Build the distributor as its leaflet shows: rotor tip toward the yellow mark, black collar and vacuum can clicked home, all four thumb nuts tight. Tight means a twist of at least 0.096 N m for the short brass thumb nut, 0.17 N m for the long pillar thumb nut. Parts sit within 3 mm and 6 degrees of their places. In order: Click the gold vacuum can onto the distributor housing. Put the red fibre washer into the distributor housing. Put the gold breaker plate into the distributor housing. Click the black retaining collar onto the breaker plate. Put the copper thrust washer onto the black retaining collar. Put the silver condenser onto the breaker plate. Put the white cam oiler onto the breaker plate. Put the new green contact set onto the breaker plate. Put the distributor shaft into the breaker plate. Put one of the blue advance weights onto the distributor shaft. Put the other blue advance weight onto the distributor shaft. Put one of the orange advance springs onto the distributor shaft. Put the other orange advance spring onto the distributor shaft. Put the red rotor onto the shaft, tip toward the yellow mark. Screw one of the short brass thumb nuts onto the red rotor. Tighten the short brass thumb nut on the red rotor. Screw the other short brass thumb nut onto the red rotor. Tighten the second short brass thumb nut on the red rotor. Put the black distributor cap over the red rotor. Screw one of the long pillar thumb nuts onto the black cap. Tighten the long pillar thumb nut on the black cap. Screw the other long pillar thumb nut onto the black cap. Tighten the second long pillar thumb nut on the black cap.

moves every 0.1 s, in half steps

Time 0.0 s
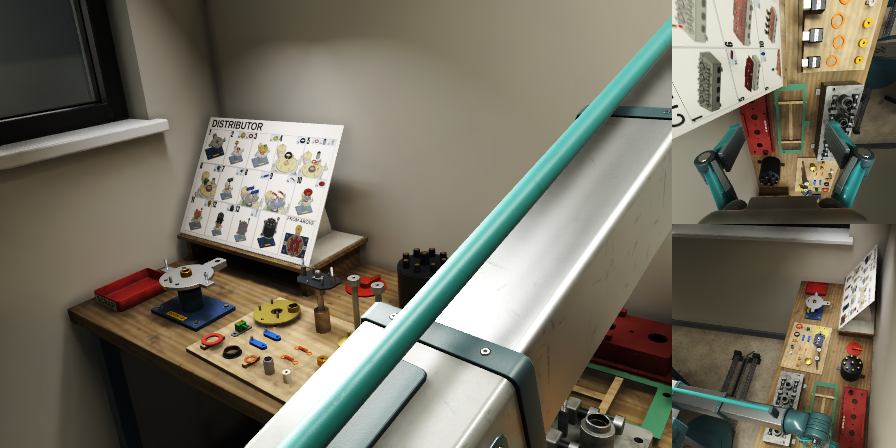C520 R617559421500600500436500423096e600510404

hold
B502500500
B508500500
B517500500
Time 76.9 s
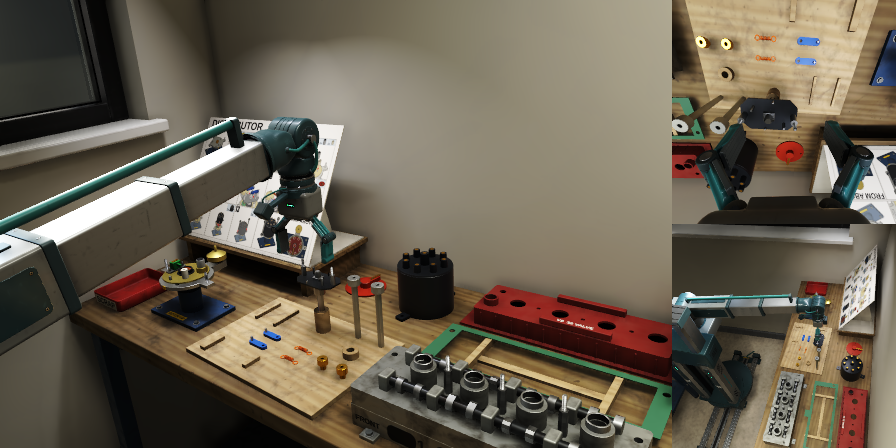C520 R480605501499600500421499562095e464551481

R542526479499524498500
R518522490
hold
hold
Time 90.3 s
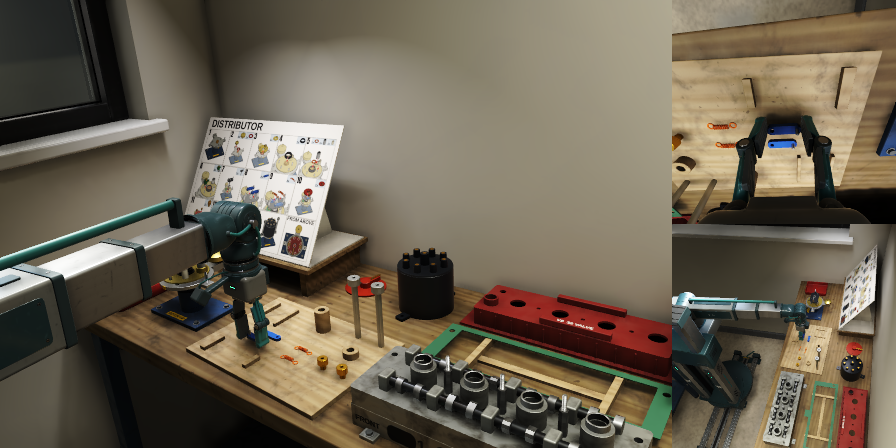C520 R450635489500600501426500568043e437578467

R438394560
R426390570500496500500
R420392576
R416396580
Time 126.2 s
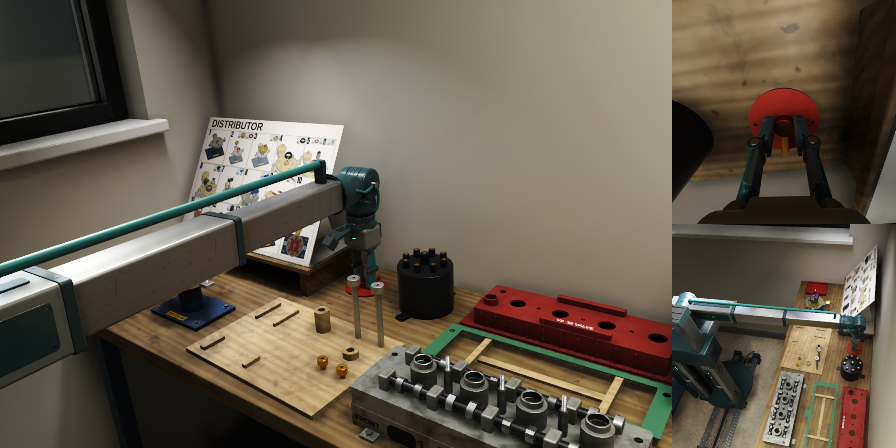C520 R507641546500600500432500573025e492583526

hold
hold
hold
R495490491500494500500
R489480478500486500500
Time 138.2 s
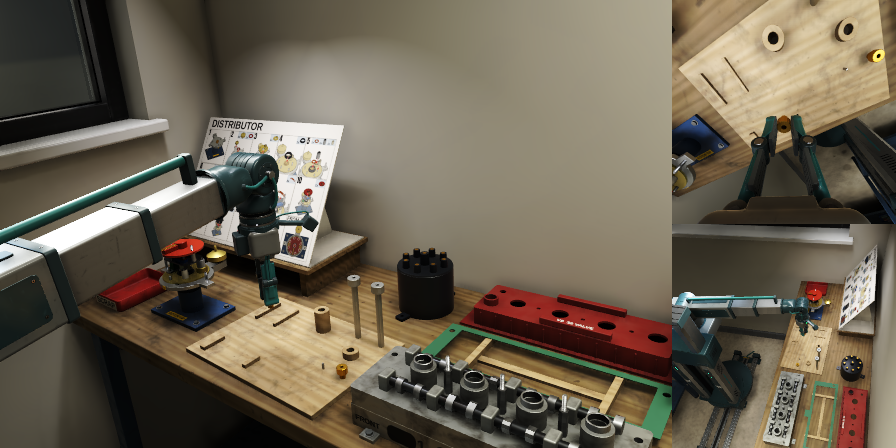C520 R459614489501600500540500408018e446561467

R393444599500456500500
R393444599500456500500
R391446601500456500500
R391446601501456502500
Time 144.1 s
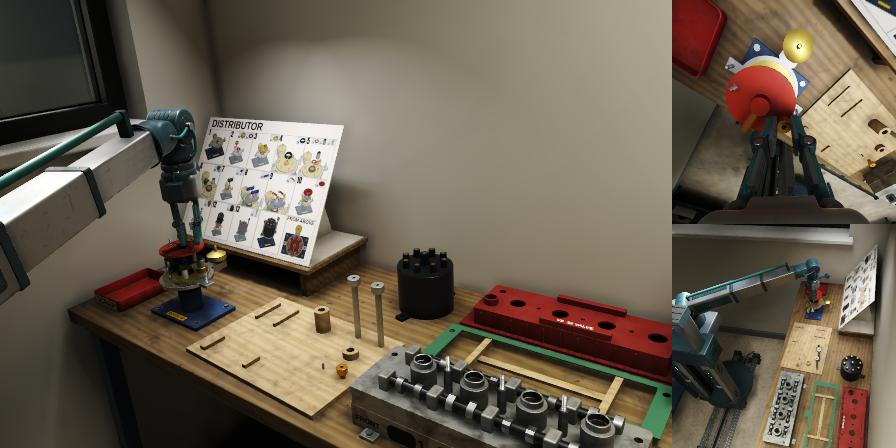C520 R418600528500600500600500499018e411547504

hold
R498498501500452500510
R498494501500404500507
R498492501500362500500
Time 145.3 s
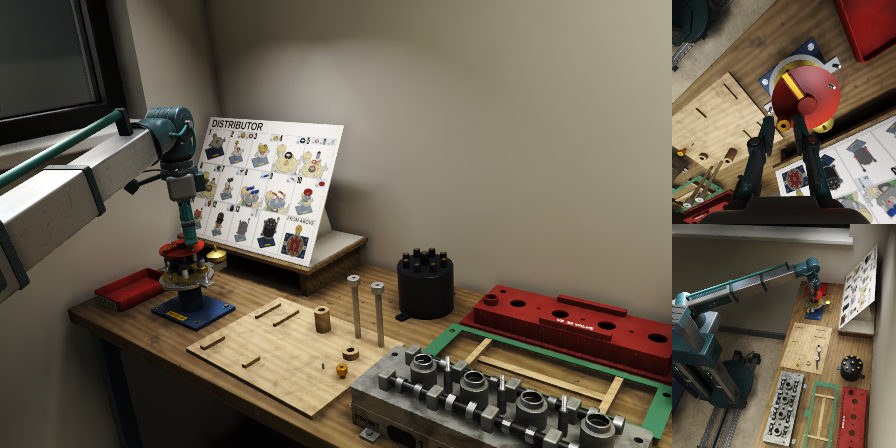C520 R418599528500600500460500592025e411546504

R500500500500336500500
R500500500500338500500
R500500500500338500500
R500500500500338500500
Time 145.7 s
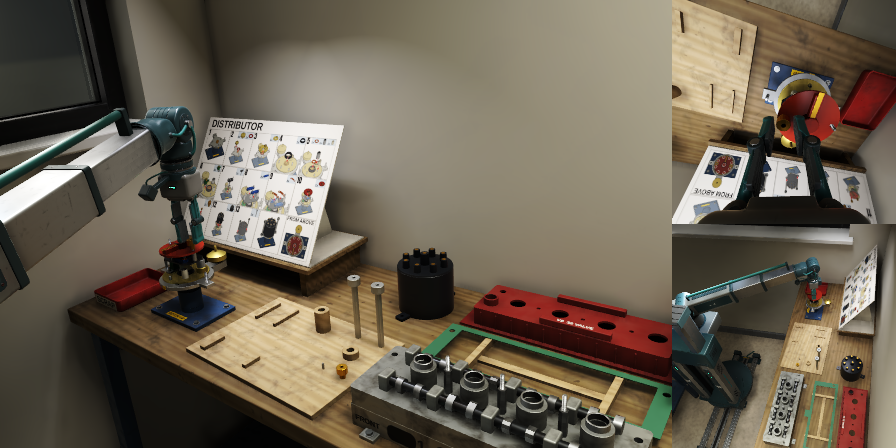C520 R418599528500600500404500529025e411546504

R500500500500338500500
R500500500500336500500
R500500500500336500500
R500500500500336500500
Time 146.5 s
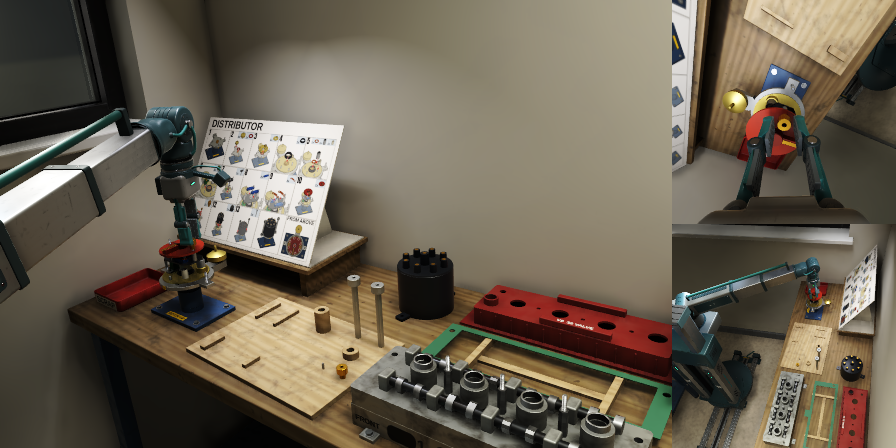C520 R418599528500600500488500401025e411546504

R500500500500336500500
R500500500500336500500
R500500500500344500489
R500500500500380500500
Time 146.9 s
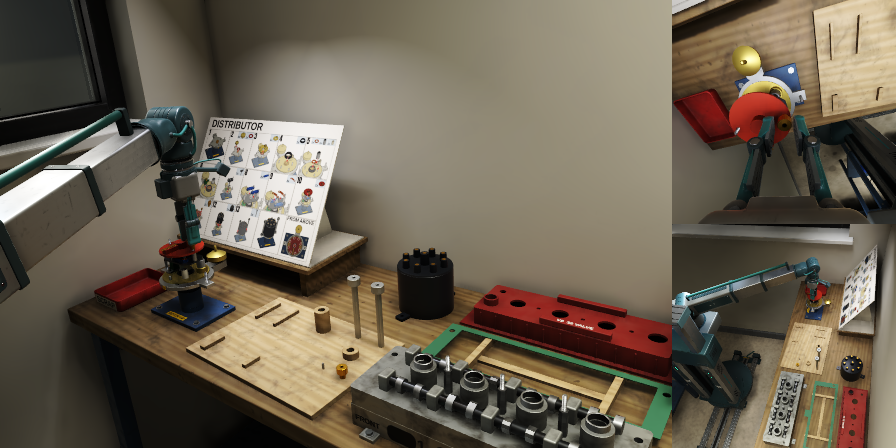C520 R418599528500600500567500426024e411546504

hold
R500502500500508500500
R500502500500578500500
R500504500500628500500
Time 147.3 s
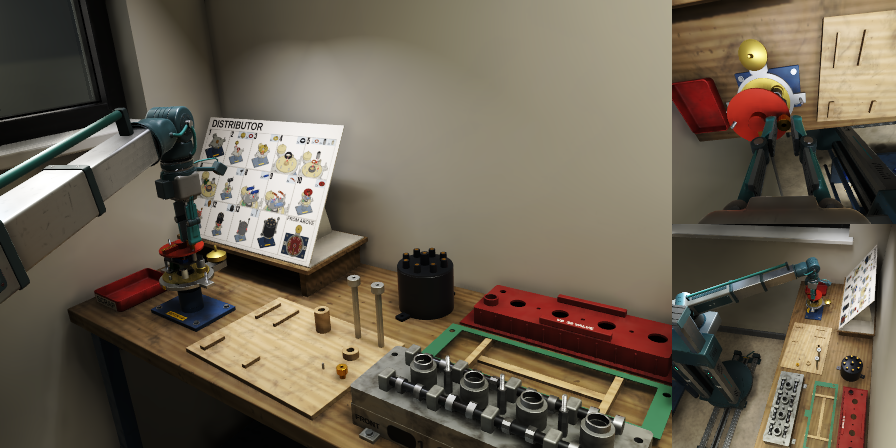C520 R418599528500600500565500424018e411546504

R500504500500652500493
R500506500500660500504
R500506500500664500500
R500506500500664500500
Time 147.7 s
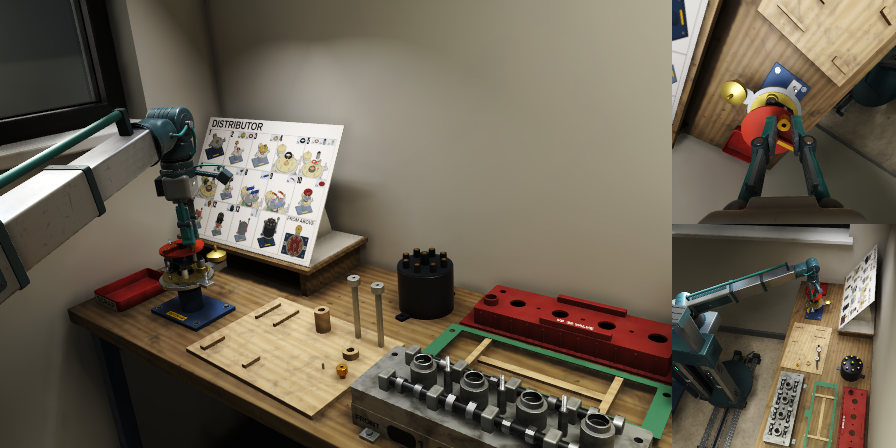C520 R418599528500600500486500401018e411546504

R500506500500664500500
R498506501500664500500
R498506501500664500500
R498506501498664501500
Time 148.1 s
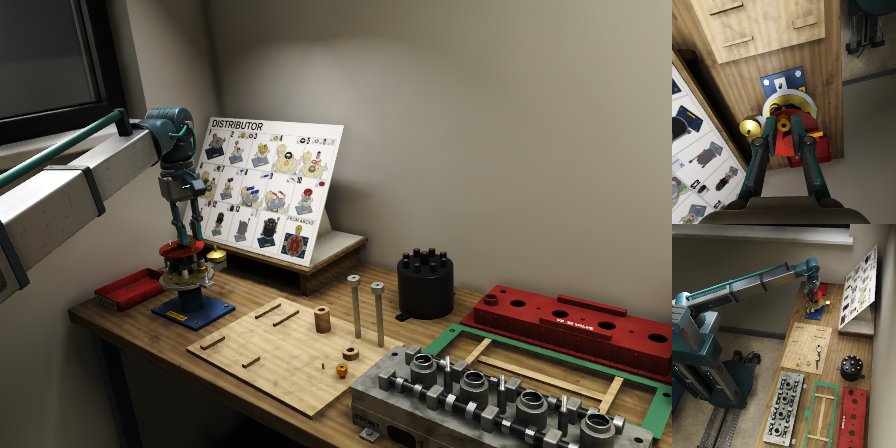C520 R418599528500600500415500448018e411546504

R498506501498666501500
R498506501500666500500
R498506501500666500500
R498506501500664500500
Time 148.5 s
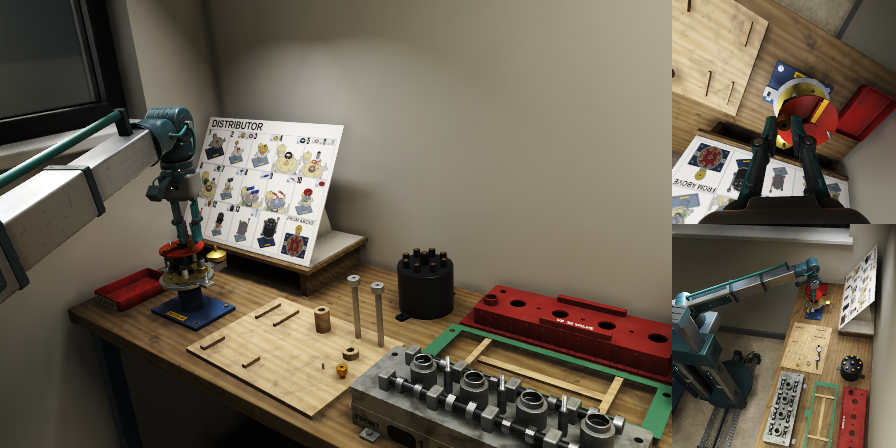C520 R418599528500600500406500533018e411546504

R498506501500664500500
R498504501500664500500
R498504501500664500500
R498504501500664500500
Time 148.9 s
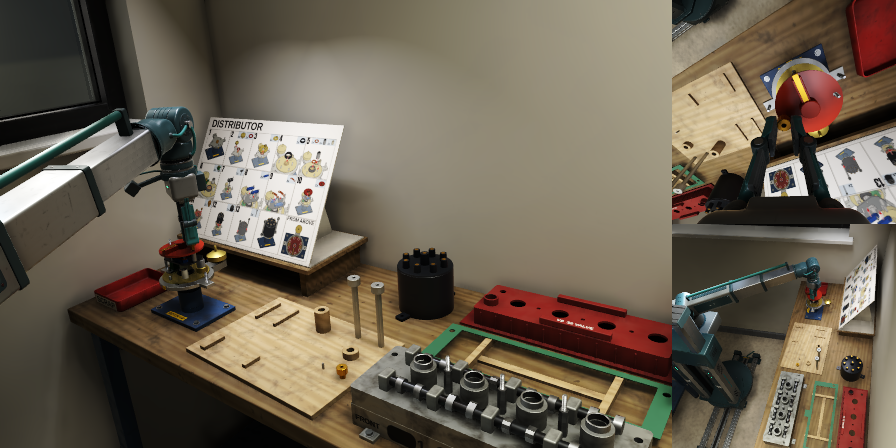C520 R418599528500600500465501594018e411546504

R498504501500664500500
R500504503500666500500
R500504503502666499500
R500504503502666499500
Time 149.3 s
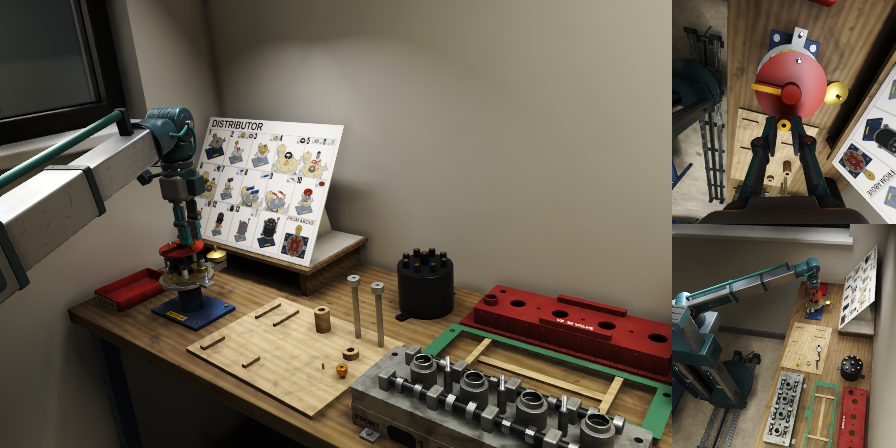C520 R418599528500600499550501587018e411546505

R498504501502664499500
R498504501502664499500
R498504501502656499500
R500504503500616500500
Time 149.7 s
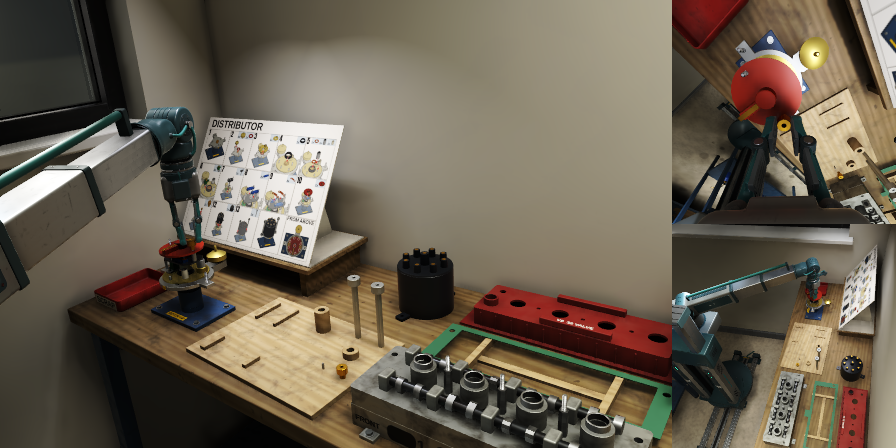C520 R418599528500600500598500519018e411546504

R500504503500568500500
hold
hold
hold
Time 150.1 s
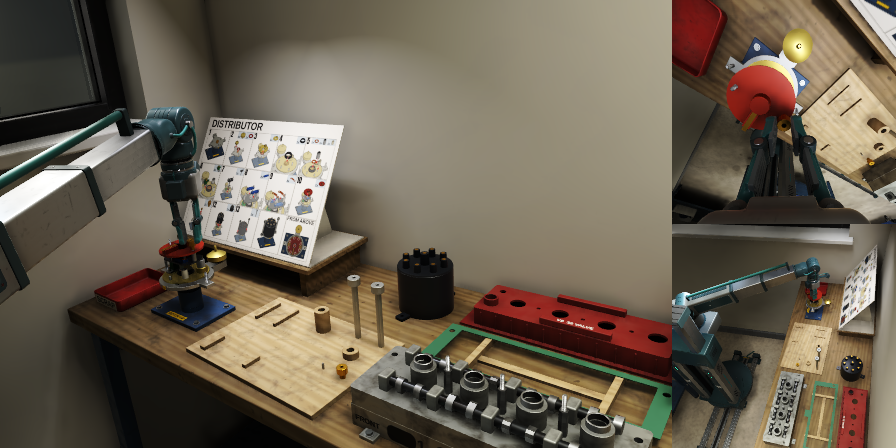C520 R418599528500600499600500499018e411546505

hold
R500502500502452499510
R500500500503402500507
R498500501500362500500
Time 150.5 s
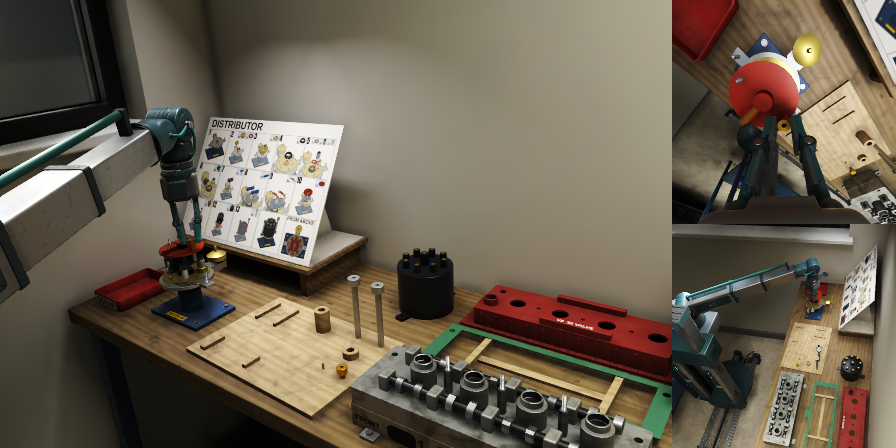C520 R418599528500600500597500526020e411546504

R498500501500344500500
R500500500500340500500
R500500500500338500500
R500500500500338500500
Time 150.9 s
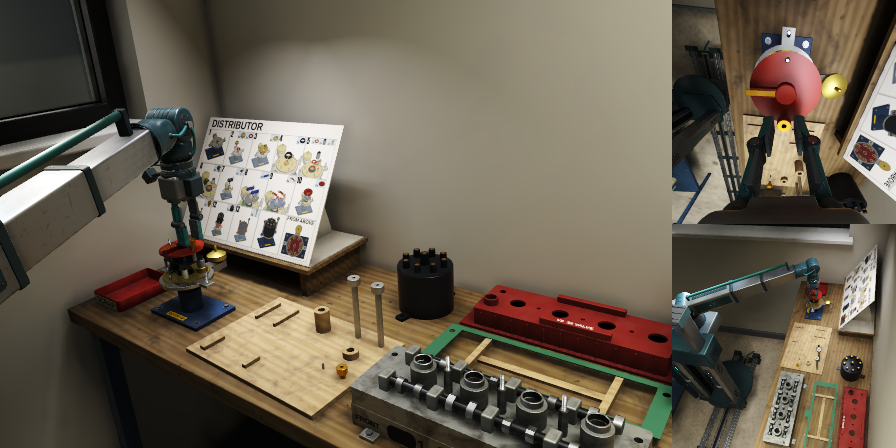C520 R418599528500600500544500590025e411546504

R500500500500338500500
R500500500500338500500
R500500500500336500500
R500500500500336500500
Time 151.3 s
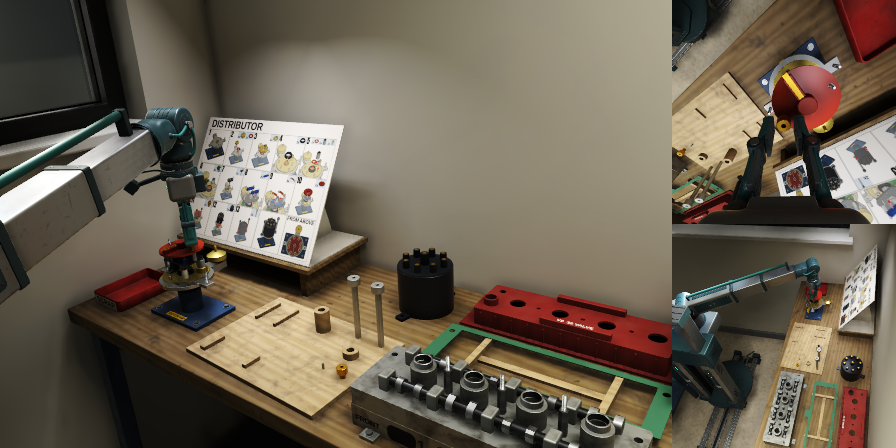C520 R418599528500600500460500592025e411546504

R500500500500336500500
R500500500500338500500
R500500500500338500500
R500500500500338500500
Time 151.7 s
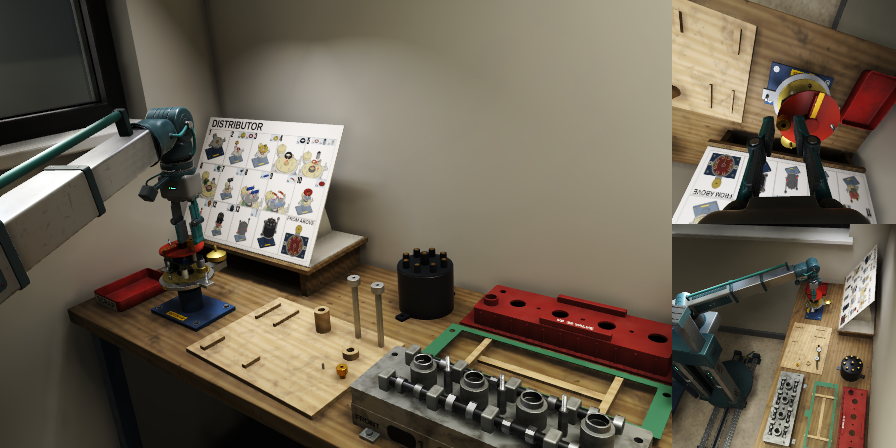C520 R418599528500600500404500529025e411546504

R500500500500338500500
R500500500500336500500
R500500500500336500500
R500500500500336500500
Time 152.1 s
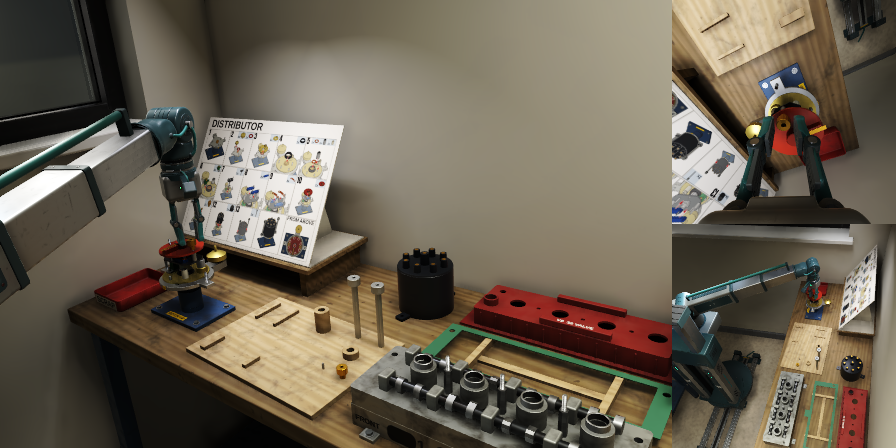C520 R418599528500600500417500445025e411546504

R500500500500338500500
R500500500500338500500
R500500500500338500500
R500500500500338500500
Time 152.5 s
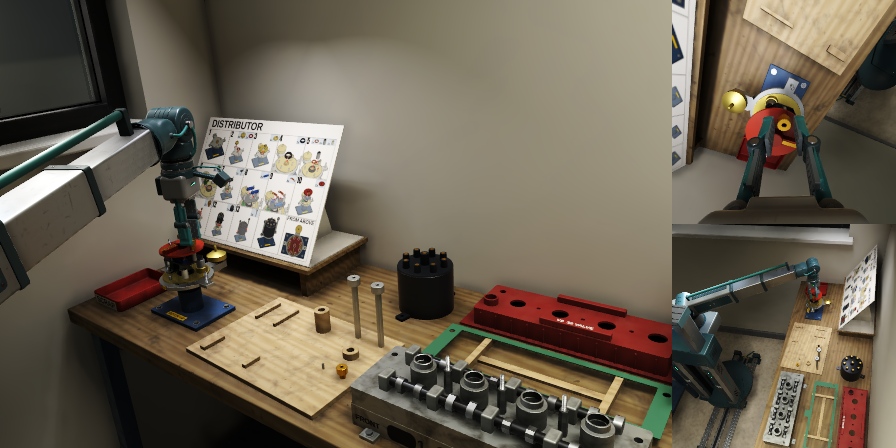C520 R418599528500600500488500401025e411546504

R500500500500338500500
R500500500500336500500
R500500500500344500489
R500500500500378500500
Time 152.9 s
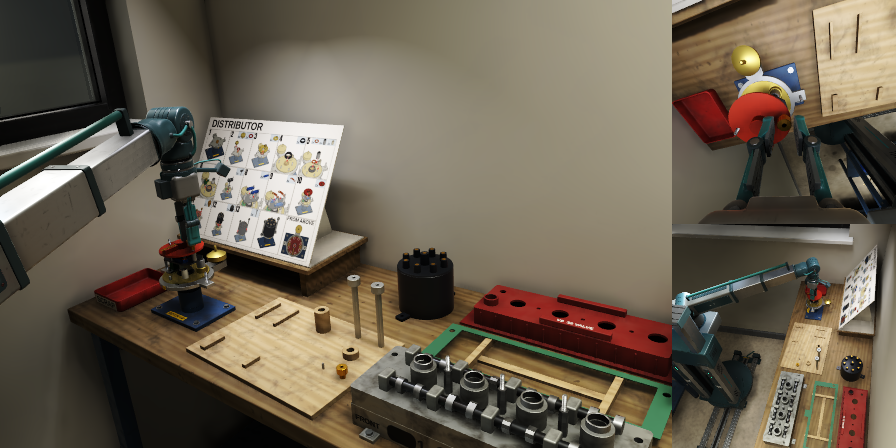C520 R418599528500600500567500426025e411546505

hold
R500502500500508500500
R500502500502578499500
R500504500502628499500
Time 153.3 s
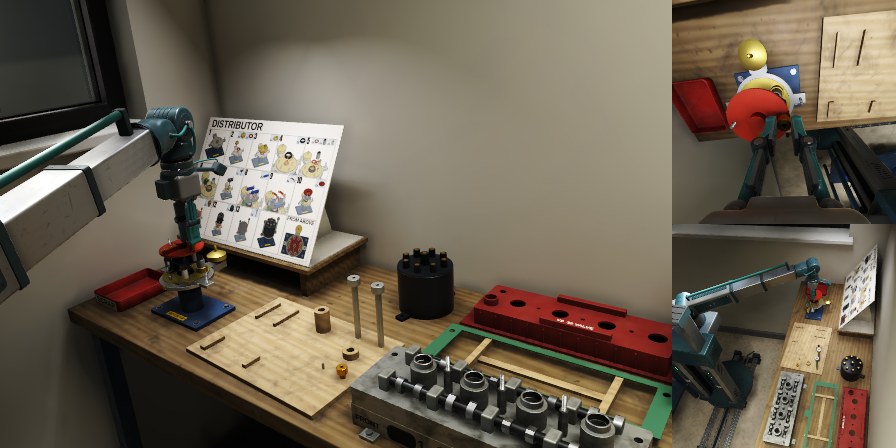C520 R418599528500600500565500424018e411546505

R500504500500652500494
R500504500500660500500
R500506500500664500500
R500506500500664500500
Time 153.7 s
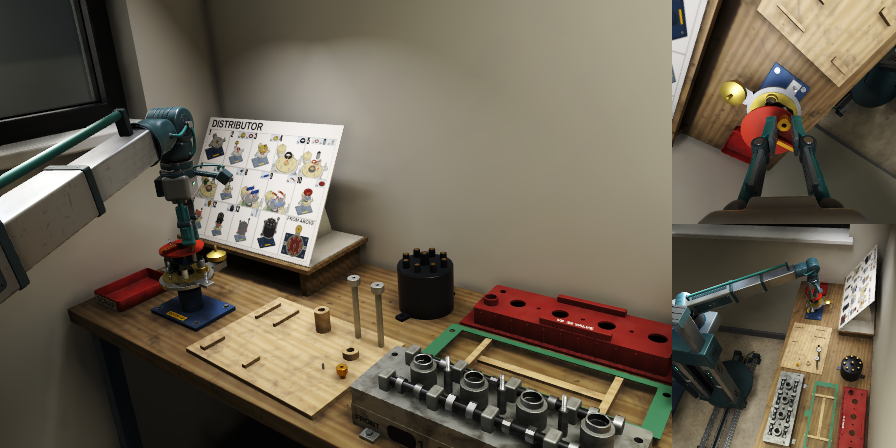C520 R418599528500600500486500401018e411546504

R500506500500666500500
R500506503500664500500
R500506503500664500500
R500506503500664500500
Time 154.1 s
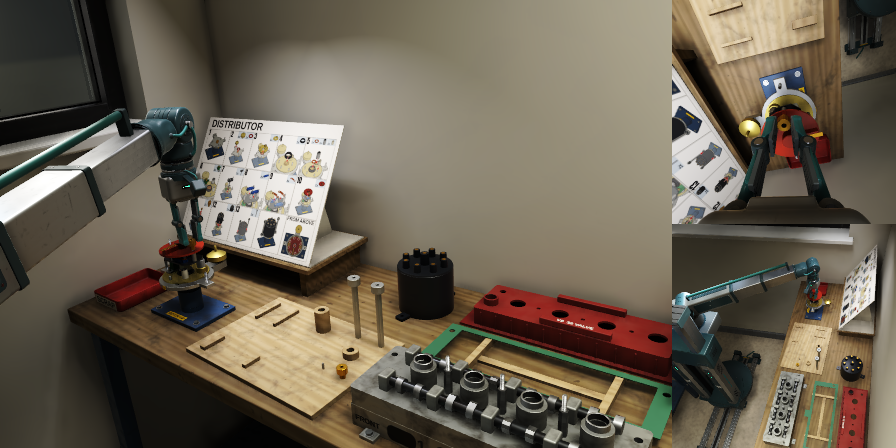C520 R418599528500600500415500448018e411546504

R498506501500666500500
R498506501500666500500
R498506501500666500500
R498506501500664500500
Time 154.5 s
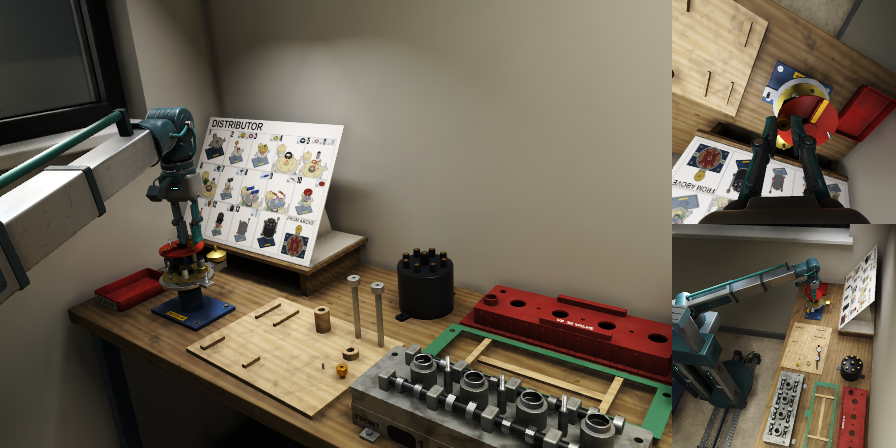C520 R418599528500600500406500533018e411546504

R498504501500664500500
R500504503500664500500
R500504503500664500500
R500504503500664500500
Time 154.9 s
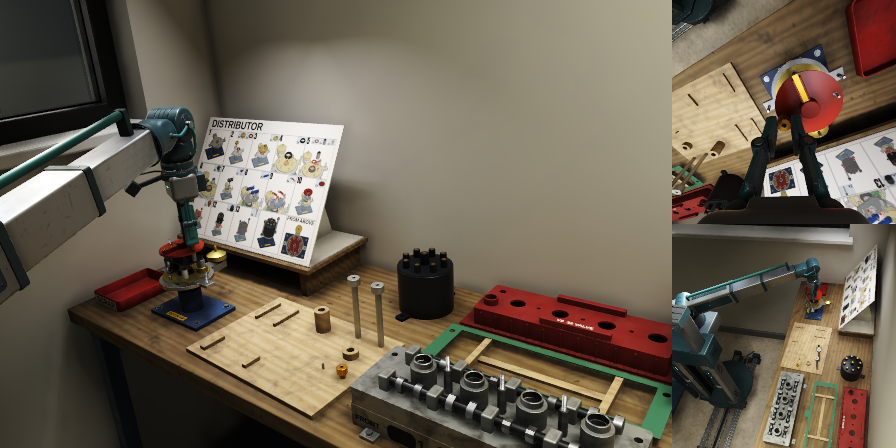C520 R418599528500600500465500594018e411546504

R498504501500666500500
R498504501500666500500
R498504501502666499500
R498504501500664500500
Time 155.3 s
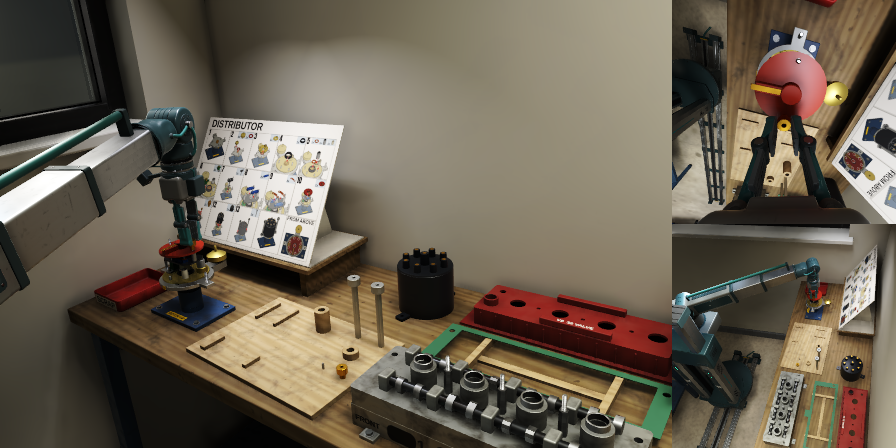C520 R418599528500600500550500587018e411546504

R498504501500664500500
R501504502500664500500
R501504502500656500500
R501504502500616500500
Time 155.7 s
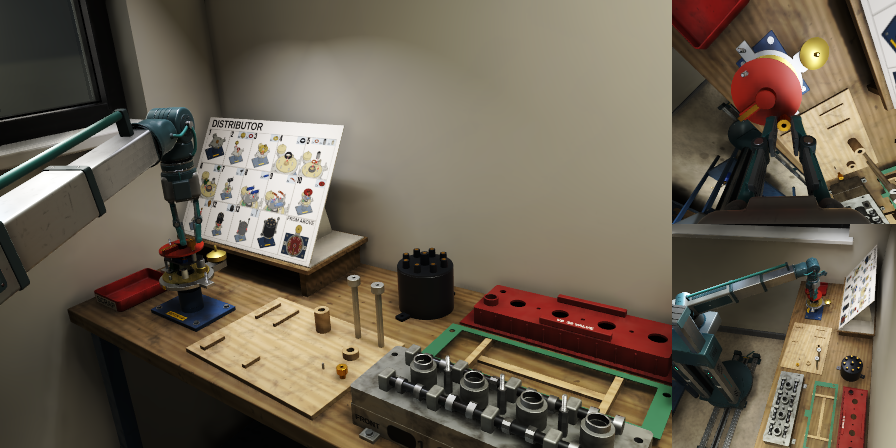C520 R418599528500600500598500519018e411546504

hold
R498504501500530500500
hold
hold
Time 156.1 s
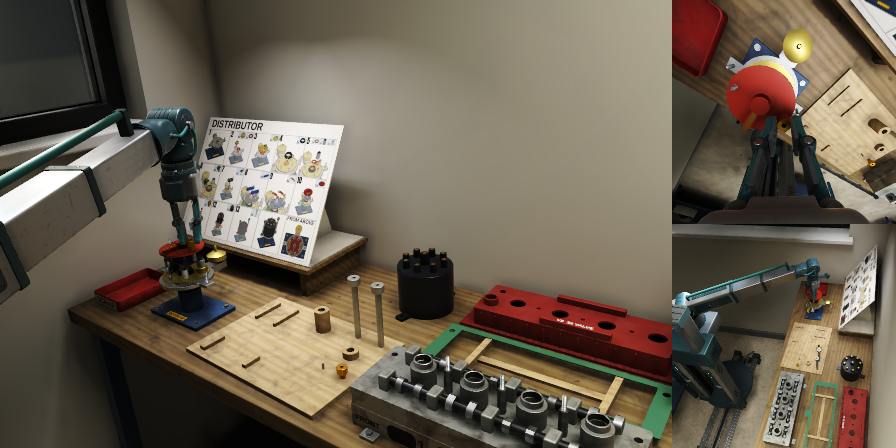C520 R418599528500600500600500499018e411546504

hold
hold
R501502502500452500510
R501500502500402500507
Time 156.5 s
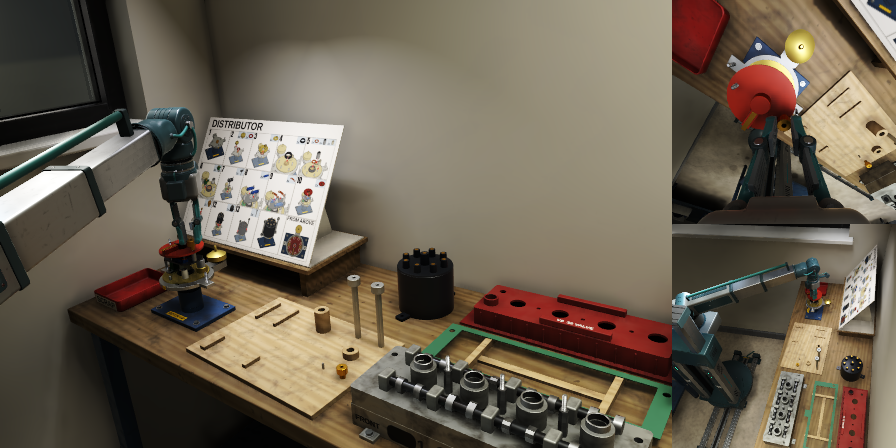C520 R418599528500600500600500508018e411546504

R501500502500362500500
R500500500502344499500
R499498498500340500500
R500500500500338500500
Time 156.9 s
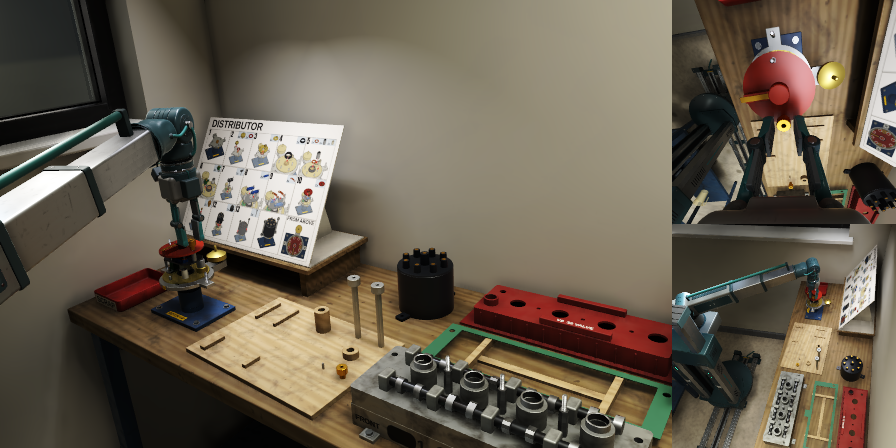C520 R418599528500600500563500578025e411546504

R500500500500338500500
R500500500500336500500
R500500500500336500500
R500500500500336500500
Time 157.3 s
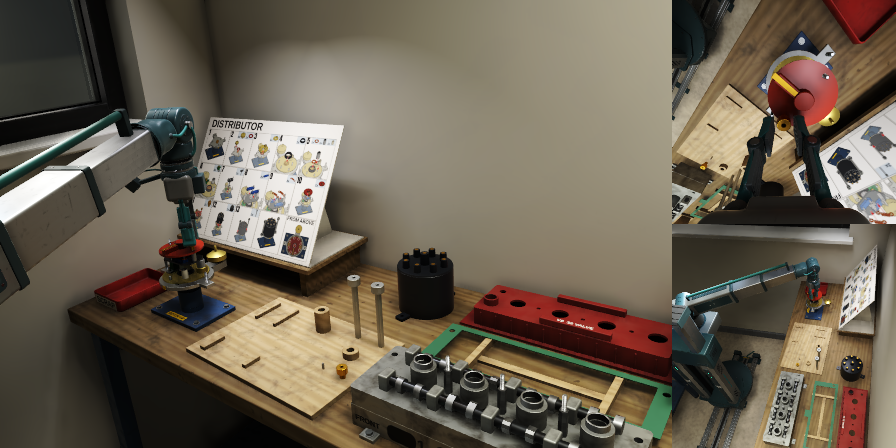C520 R418599528500600500481500598025e411546504

R500500500500338500500
R500500500500338500500
R500500500500338500500
R500500500500338500500
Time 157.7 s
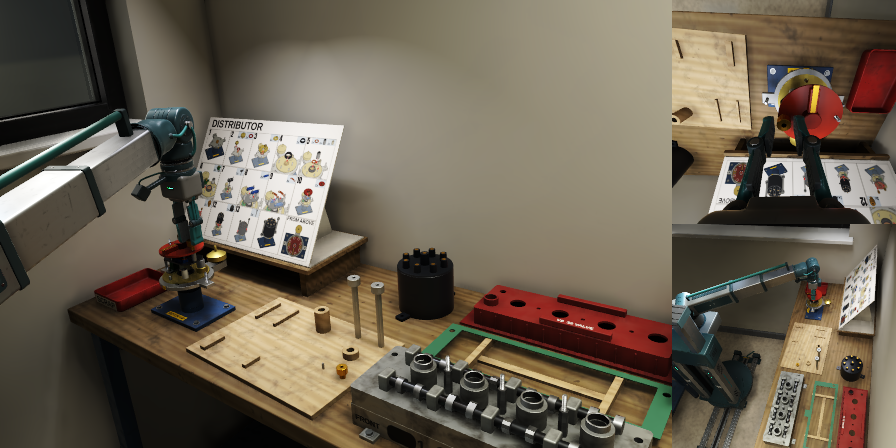C520 R418599528500600500413500549025e411546504

R500500500500338500500
R500500500500336500500
R500500500500336500500
R500500500500336500500
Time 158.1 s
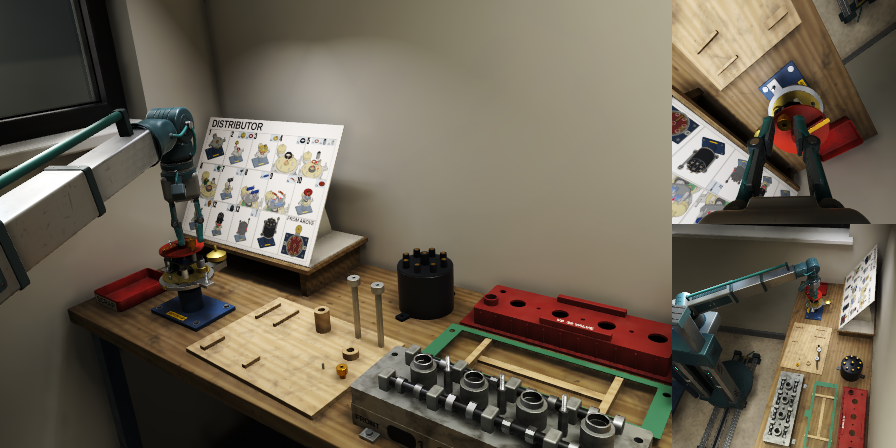C520 R418599528500600500407500464025e411546504

R500500500500338500500
R500500500500338500500
R500500500500338500500
R500500500500338500500
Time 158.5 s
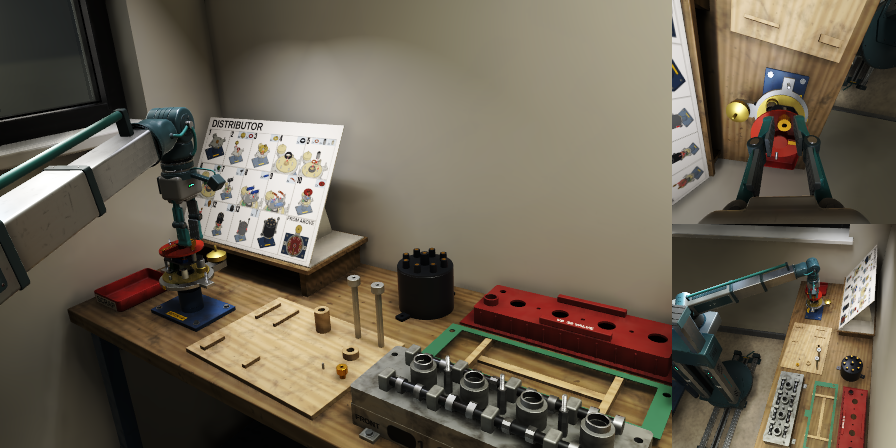C520 R418599528500600500467500406025e411546504

R500500500500336500500
R500500500500336500500
R500500500500336500500
R500500500500344500489
